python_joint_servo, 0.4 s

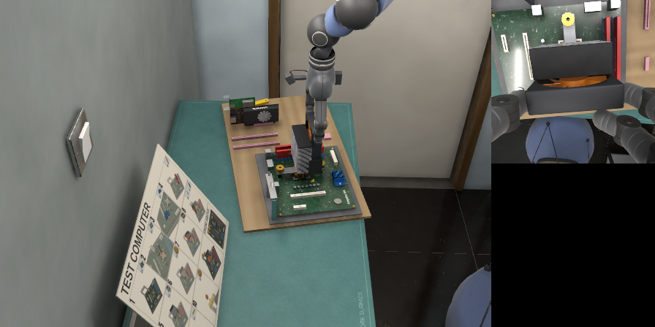R joints 137 10 -123 90 -69 45 -110, 780 12 1000, 1 -2 -100, 7 -100 2, 74, tips 0 -53 176, 15 54 178, -15 32 177. Torso joints 422. Base. Camera 830 1218 1939, 8 -74 -67, -100 -9 -3
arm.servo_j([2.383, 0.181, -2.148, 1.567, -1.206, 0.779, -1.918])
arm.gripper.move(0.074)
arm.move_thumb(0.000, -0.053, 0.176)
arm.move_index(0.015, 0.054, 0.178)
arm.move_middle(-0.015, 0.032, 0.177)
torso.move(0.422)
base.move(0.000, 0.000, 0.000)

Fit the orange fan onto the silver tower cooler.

arm.servo_j([2.372, 0.184, -2.146, 1.575, -1.199, 0.764, -1.907])
arm.gripper.move(0.059)
arm.move_thumb(0.000, -0.038, 0.175)
arm.move_index(0.015, 0.033, 0.176)
arm.move_middle(-0.015, 0.031, 0.176)
